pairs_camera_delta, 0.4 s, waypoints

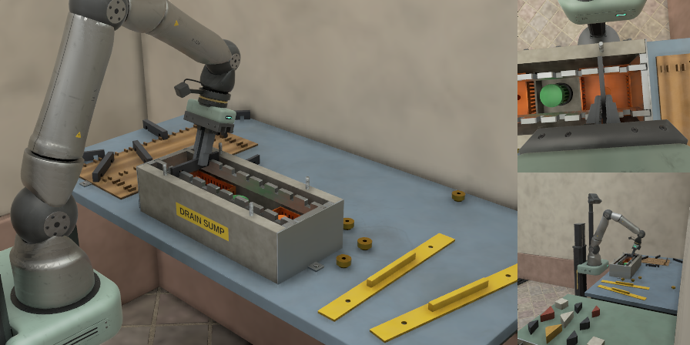R -126 -29 1658, -22 96 18, -70 -29 65, 8. Base. Camera 777, -2 -91 -42

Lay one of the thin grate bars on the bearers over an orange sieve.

position x=-1 y=+11 z=+4 rotation rx=+1.1 ry=+0.3 rz=-0.7 grip=-8
